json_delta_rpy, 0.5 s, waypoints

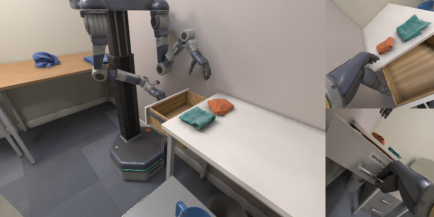R 274 75 755, 54 -1 -84, 84 0 54, 0, tips 16 38 124, 23 52 126, 4 49 124, -13 55 120, -28 56 109. L 426 203 982, 0 0 -100, -100 0 0, 96, tips 15 12 123, 21 -105 124, 4 -106 125, -13 -107 122, -28 -104 102. Base. Camera 942 -556 1313, -62 57 -54, 67 74 1

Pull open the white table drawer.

{"right": {"position": {"x": -0.3, "y": 0.5, "z": -0.6}, "rotation": {"roll": 0.3, "pitch": 0.1, "yaw": 0.0}, "grip": 0.05, "thumb": {"thumb_x": -0.1, "thumb_y": -3.3, "thumb_z": -0.7}, "index": {"index_x": -1.7, "index_y": 3.6, "index_z": -0.5}, "middle": {"middle_x": 0.0, "middle_y": 4.3, "middle_z": 0.2}, "ring": {"ring_x": 0.0, "ring_y": 0.8, "ring_z": -0.1}, "little": {"little_x": 0.1, "little_y": 4.5, "little_z": 0.1}}, "left": {"position": {"x": -0.1, "y": 0.2, "z": 0.0}, "thumb": {"thumb_x": 0.3, "thumb_y": -0.3, "thumb_z": -0.1}, "index": {"index_x": -0.1, "index_y": -0.4, "index_z": -0.4}, "middle": {"middle_x": 0.1, "middle_y": 0.2, "middle_z": -0.8}, "ring": {"ring_x": 0.1, "ring_y": -0.2, "ring_z": -0.1}, "little": {"little_x": 0.2, "little_y": 0.1, "little_z": -0.2}}}
